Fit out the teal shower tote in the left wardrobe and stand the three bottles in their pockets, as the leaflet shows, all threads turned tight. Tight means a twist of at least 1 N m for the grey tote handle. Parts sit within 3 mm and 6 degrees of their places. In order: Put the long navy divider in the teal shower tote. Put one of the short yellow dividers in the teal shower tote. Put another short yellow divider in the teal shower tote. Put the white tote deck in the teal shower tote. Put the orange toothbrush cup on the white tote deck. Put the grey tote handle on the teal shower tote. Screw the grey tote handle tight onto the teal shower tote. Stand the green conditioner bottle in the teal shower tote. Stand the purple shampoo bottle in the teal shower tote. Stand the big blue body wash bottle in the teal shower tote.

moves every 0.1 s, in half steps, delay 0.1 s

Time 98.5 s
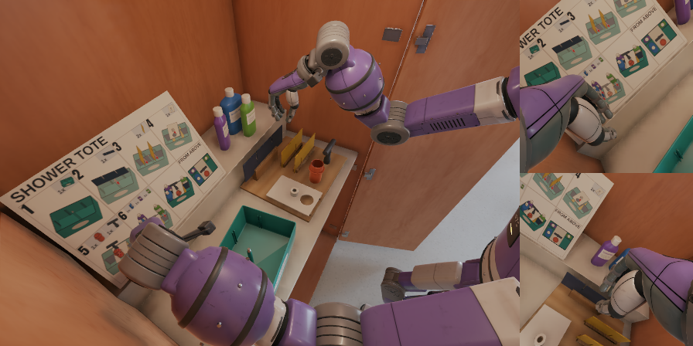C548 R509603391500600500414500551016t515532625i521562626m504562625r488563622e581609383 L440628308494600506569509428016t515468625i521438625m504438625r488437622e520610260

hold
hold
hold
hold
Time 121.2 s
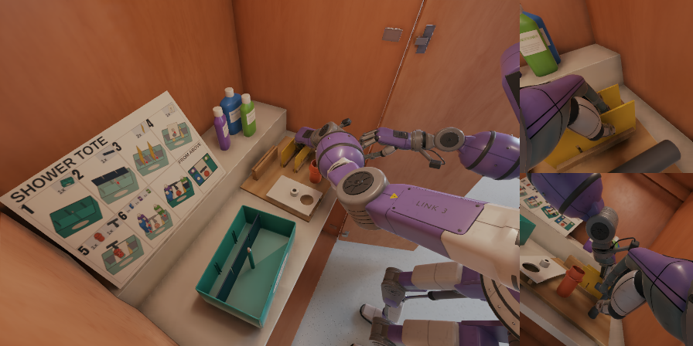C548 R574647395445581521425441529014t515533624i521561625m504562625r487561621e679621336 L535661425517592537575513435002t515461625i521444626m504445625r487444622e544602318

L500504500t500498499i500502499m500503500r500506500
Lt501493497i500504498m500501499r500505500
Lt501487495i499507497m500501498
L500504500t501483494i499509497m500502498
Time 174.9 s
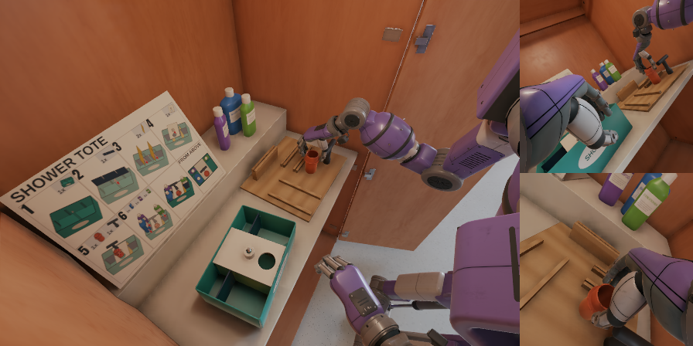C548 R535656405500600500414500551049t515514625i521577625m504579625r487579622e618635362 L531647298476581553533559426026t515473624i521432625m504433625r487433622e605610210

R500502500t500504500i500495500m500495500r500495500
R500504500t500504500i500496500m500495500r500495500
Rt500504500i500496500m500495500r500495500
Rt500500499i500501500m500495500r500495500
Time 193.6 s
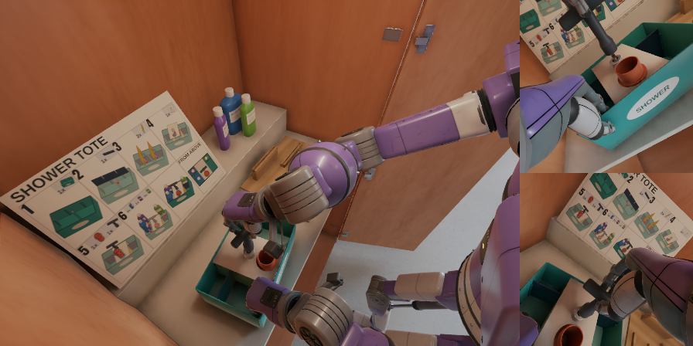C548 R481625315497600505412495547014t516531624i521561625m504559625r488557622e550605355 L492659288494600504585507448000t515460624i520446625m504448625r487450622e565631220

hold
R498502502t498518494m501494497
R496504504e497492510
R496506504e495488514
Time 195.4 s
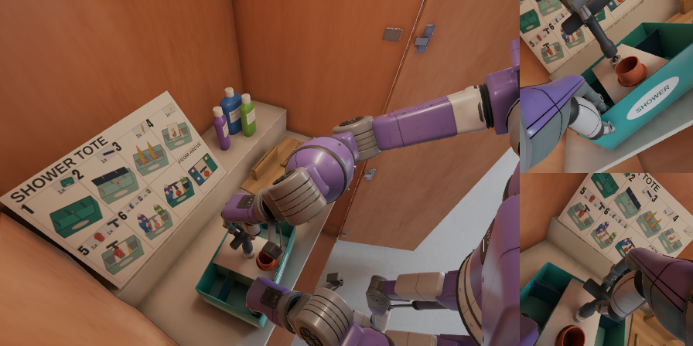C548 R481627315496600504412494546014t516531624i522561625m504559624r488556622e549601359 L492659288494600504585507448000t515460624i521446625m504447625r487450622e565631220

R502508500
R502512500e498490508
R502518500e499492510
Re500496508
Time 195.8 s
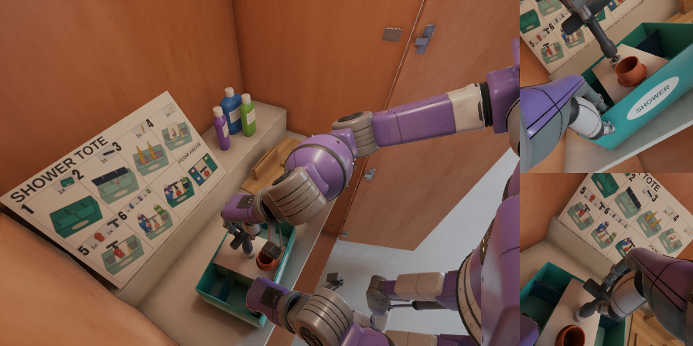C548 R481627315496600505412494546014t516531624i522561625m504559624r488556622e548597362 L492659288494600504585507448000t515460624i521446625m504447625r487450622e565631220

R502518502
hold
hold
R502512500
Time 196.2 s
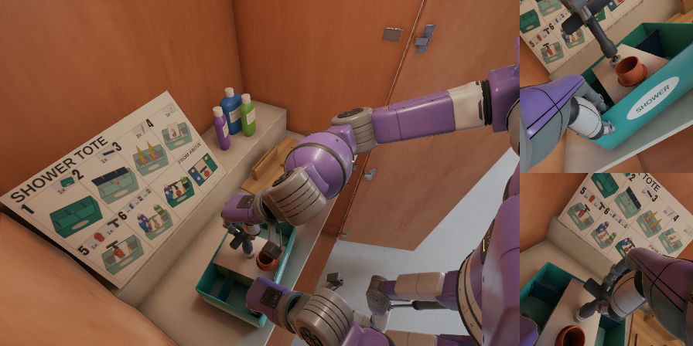C548 R480627315496600504412494546014t516531624i521561625m504559624r488557622e548597362 L492659288494600504585507448000t515460624i521446625m504447625r487450622e565631220

R502508500t498517495i499490497r500496498e498492506
R502506500
hold
hold
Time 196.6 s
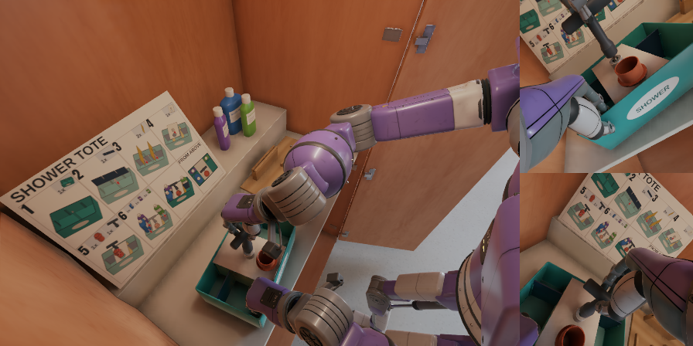C548 R481627315496600504412495546014t515530624i521561625m504559624r487556621e547595363 L492659288494600504585507448000t515460624i521446625m504447625r487450622e565631220

R500506502498500496500
R500504502e496488504
Re494482506
R500506500
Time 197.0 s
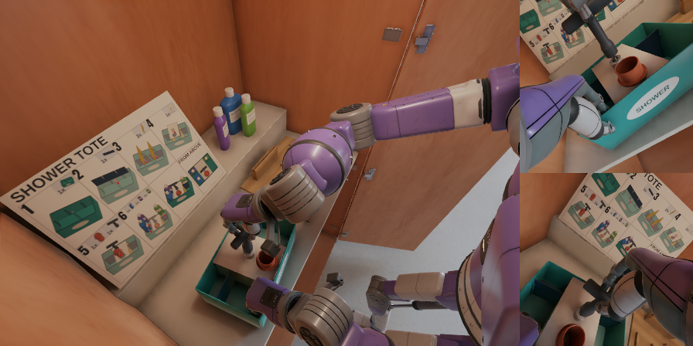C548 R481627315498600503412496547014t515530624i521560625m504559624r487556621e547594363 L492659288494600504585507448000t515460624i521446625m504447625r487450622e565631220

R500510500e496490504
R500516500e496490506
hold
hold
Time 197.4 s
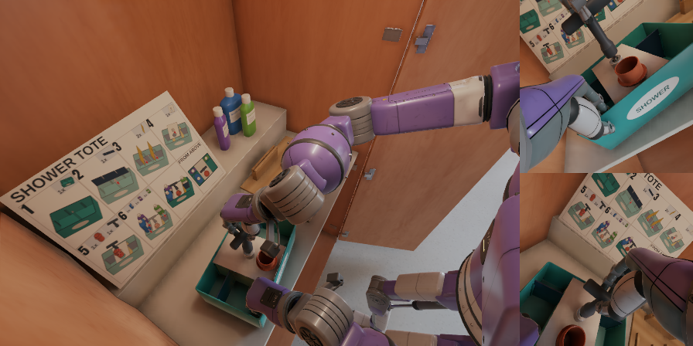C548 R480627315497600503412496547014t515530624i521560625m504558624r487556621e546591364 L492659288494600504585507448000t515460624i521446625m504447625r487450622e565631220

R502510502
R502506502t499518494m500496499r501497499e496490504
R502504502
hold
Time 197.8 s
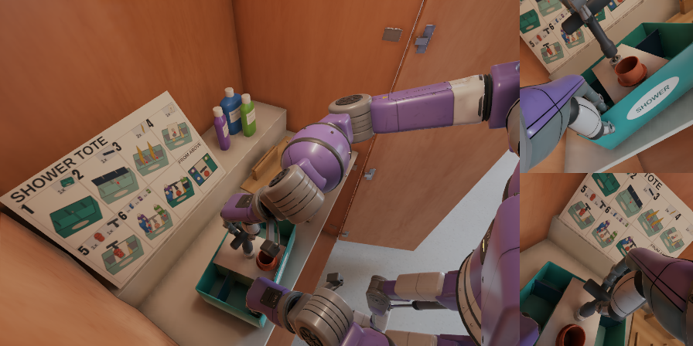C548 R480627315498600503412496547014t515530624i521560625m504559624r487556621e545590365 L492659288494600504585507448000t515460624i521446625m504448625r487450622e565631220

hold
R500504500500500498500
R500502500500500496500e496486502
Re494480504
R500504500
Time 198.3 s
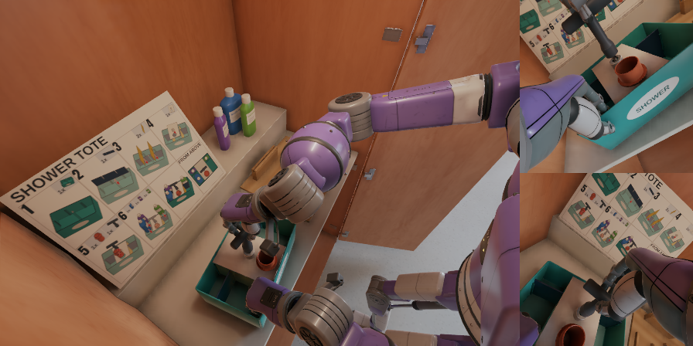C548 R481627315499600503412498547014t515530624i521561625m504559625r488556622e544587366 L492659288494600504585507448000t515460624i521446625m504448625r487450622e565631220

R500508500e498488504
R500510500e498486504
hold
hold
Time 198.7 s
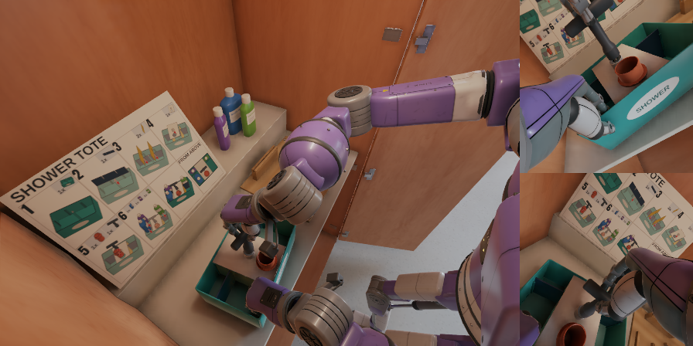C548 R481628315499600503412498547014t515530624i521561625m504559625r488557622e544585366 L492659288494600504585507448000t515460624i521446625m504448625r487450622e565631220

hold
R500506500
R500512500
R500514500 Li499506498r501505497
R500518500500502498500
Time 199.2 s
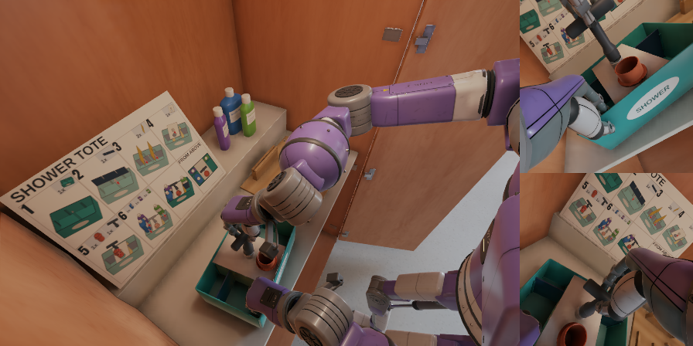C548 R481629315499600503412498547014t515530624i521560625m504559624r488556622e544585366 L492659288494600504585507448000t515460624i521446625m504448625r487450622e565631220

R500518500500516498500
R500516502500528498500e491500479
R502514502500522500500e491496485
Rt501517495i499493497m500495498
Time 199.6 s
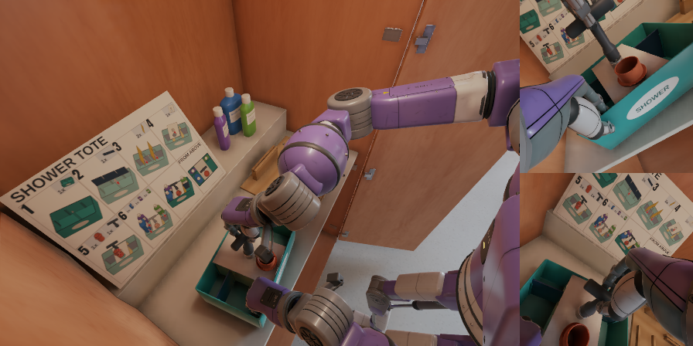C548 R481630315500600503416498555012t514531624i521559625m504558624r488557622e543585364 L492659288494600504585507448000t515460624i520445625m504447625r487450622e565631220

hold
hold
R500508500502500502500t500509498i500496499m500498499r500498499 L500502500t502476489i500512495m501506497r501506497
R500504500504500506500t500499500i501500500m501500500r500500501 L500504500t504464480i499520491m501510495r502508496
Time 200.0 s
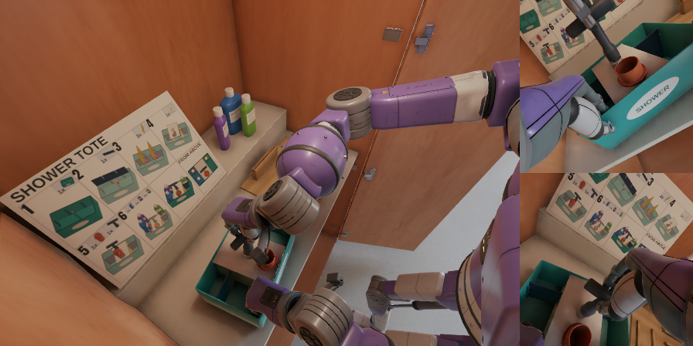C548 R481630315499600503419498558012t514531624i520559624m504558624r488558622e543584363 L492659288494600504585507448000t515460624i520445625m504447625r487450622e565631220

R500502500504500508500i501501500m500501500r500501500 L500506500t505461477i499521489m501511494
R500500502505502510500t500498500i500501500m500502500r500502500 Li498521489
R500498500505502510500t500499500i500502500m500502500r500503499 L500508500
R498496500506500508500t500498500i500503500m500503500r500503500
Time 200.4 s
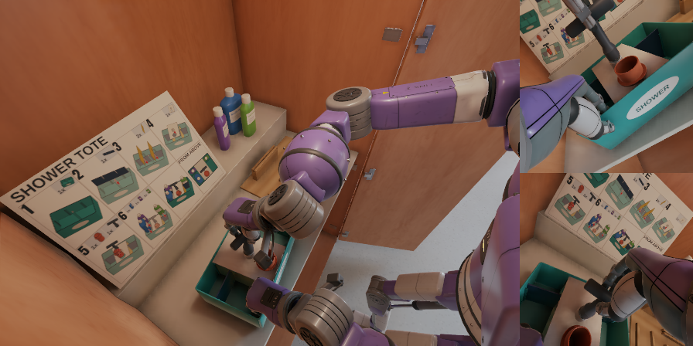C548 R480630316494600506419491558017t514529624i521560625m504560624r488559622e543585363 L492659288494600504585507448000t515459624i521446625m503448625r488450621e566631220

R498496500506500508500t500491500i500510500m500511500r500510500
R498496500504500508500t500484500i500515501m500516501r500517500
R498494498504500508500t501480500i500519501m500517501r500521500 L500508500
R498494500504500508500t501481500i500519500m500519500r500516500
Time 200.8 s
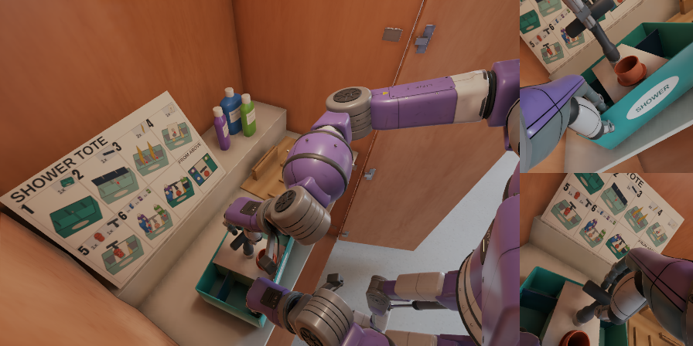C548 R480629316489599510420485558034t514521624i521569625m504569625r487569622e542584363 L492659288494600504585508448000t515459624i521446625m503448625r488450621e566631220

R500494498505500510500t500486500i500517500m500517500r500516500
R500496500505500510500t500493500r500511500
R498496500506498508500i500505500
R498496500506500508500
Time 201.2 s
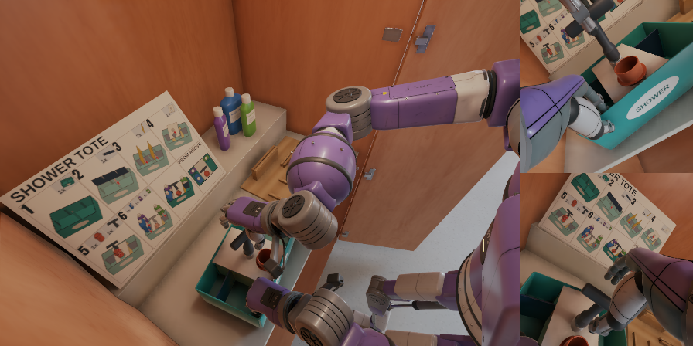C548 R480627316482597514421477557075t515501624i521592625m504591625r487591622e542584362 L492659288494600504585508448000t515458624i521446625m503448625r488450621e566631220

R498496498504500508500
R500496498504500508500
R500496500504500508500
R498496500504500508500
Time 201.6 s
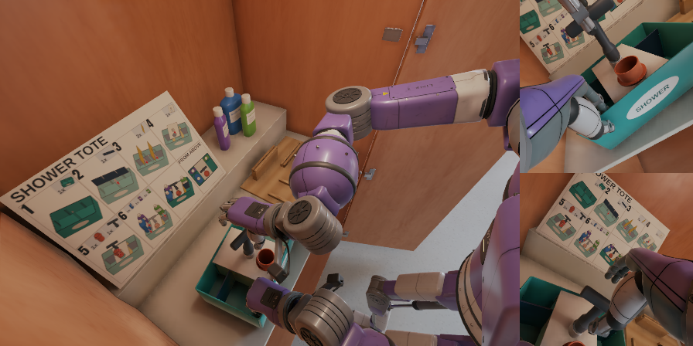C548 R479626316477596517422472556076t515501624i521592625m504592625r487592622e542584362 L492659288494600504585508448000t515458624i521446625m503448625r488450621e566631220

hold
hold
hold
hold
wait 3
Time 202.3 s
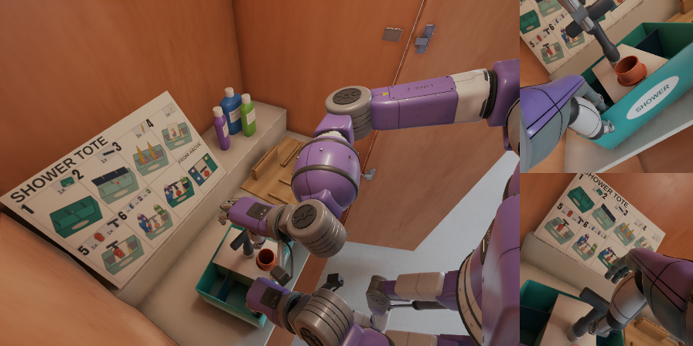C548 R479626316474595519423468555076t515501624i521592625m504592625r487592622e542584362 L492659288494600504585508448000t515458624i521446625m503448625r488450621e566631220

R475502491
R451502483
R439500492
R441498512
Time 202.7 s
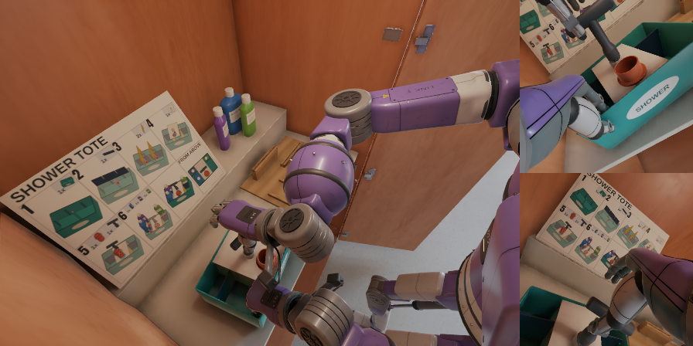C548 R472626314474595519423468555076t515501624i521592625m504592625r487592622e540583357 L492659288494600504585508448000t516458624i521446625m503448625r488450621e566631220

R448498533500494502500
R461500548500490502500t501503501
R484500559500488502500t501505501
R506500562500488502500
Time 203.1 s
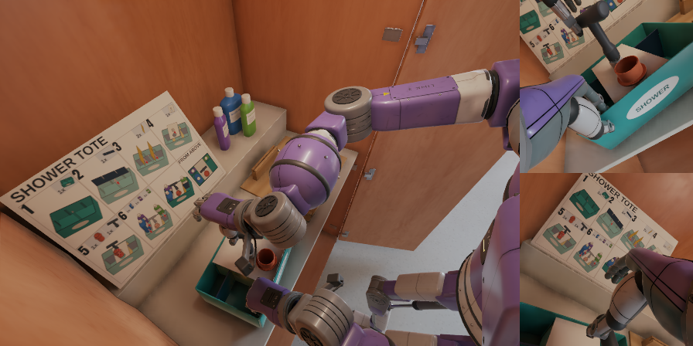C548 R464626322473595518420468551080t517497624i521592625m504592625r487592622e542582362 L492659288494600504585508448000t516458624i521446625m503448625r488450621e566631220

R529500554500488502500t498507501e528494572
R546500539500488500500t495506500
R557502515500488498500
R560504490500488498500t494499499
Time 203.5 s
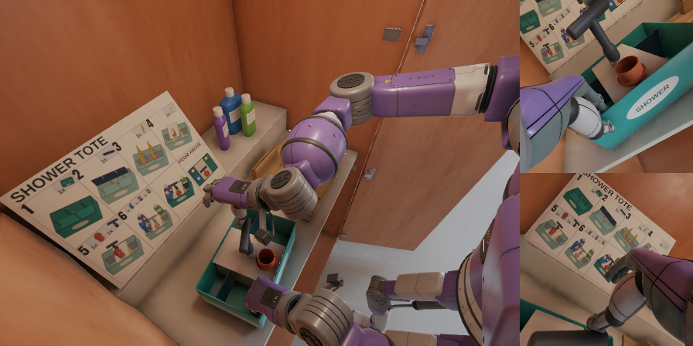C548 R472626329471594515417467545069t517508625i521592625m504592625r487592622e547582375 L492659288494600504585508448000t515459624i521446625m503448625r488450621e566631220

R552504465500488500500t495495499
R539504448500488500500t496493499e493504488
R518502435500488498500t498491499e482500469
R496500432500488498500t501490499e477498457
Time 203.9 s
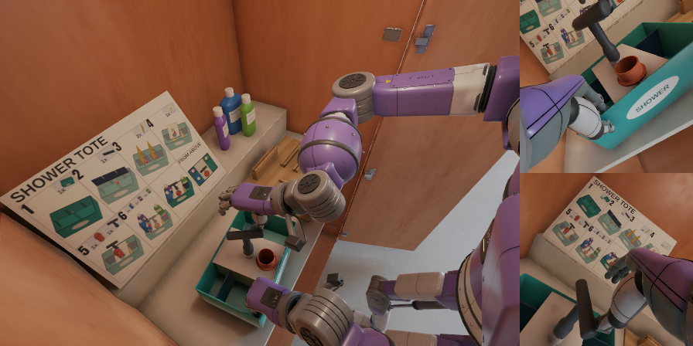C548 R480626321470595513413467538071t510507624i521592625m504592625r487592622e547583374 L492659288494600504585508448000t515458624i521446625m503448625r488450621e566631220

R470500440500488500500t503491500e477498455
R453500451500488500500t506493500e483510457
R440500476500490500500t507497501e492518468
R436500496500490500500t509501501
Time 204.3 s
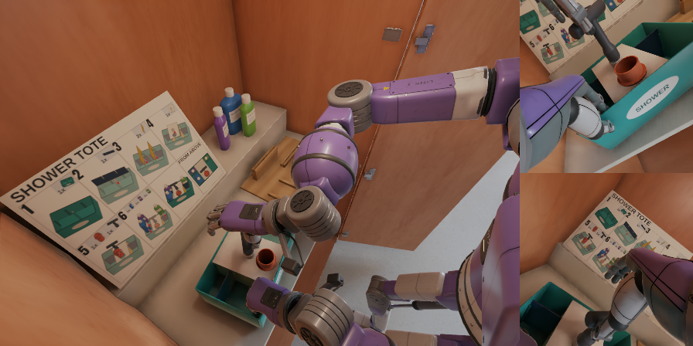C548 R472626311470595511410468530082t510495623i521592625m504592625r487592622e544585366 L492659288493600504585508448000t515458624i521446625m503448625r488450621e566631220

R443500522498490502500t508503501
R452498541498488502500t506507501
R475498558500488502500t503509501
R498500562500488502500t499510501
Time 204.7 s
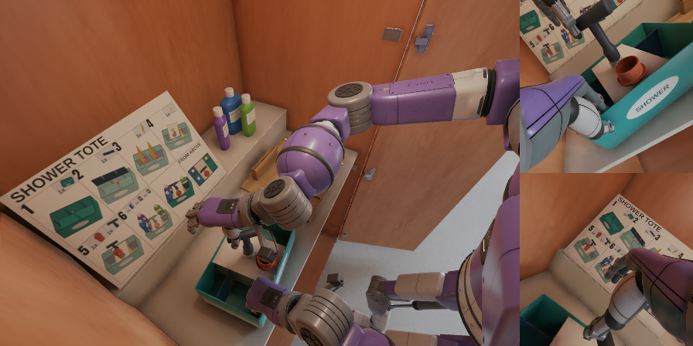C548 R463626316469595508408468524083t520494624i521592625m504592625r487592622e544584367 L492659288493600504585508448000t516458624i521446625m503448625r488450621e566631220

R521500557500490500500t496509501e532492566
R541502546500490500500t493506501e536492564
R556504525500488500500t492502500
R562504504500488500500t491498499
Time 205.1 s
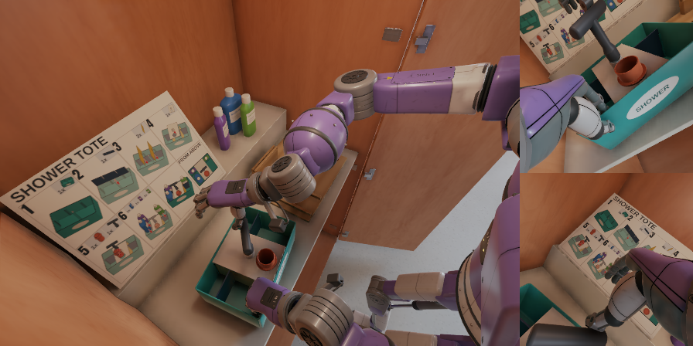C548 R469625326467594505407467516068t519509625i521592625m504592625r487592622e552583381 L492659288494600504585508448000t516458624i521446625m503448625r488450621e566631220

R561506476500488498500t493495499
R547504457500488498500t495492499e502504500
R528504440500488498500t498490499e487502481
R508502431500488500500t501490499e476502467
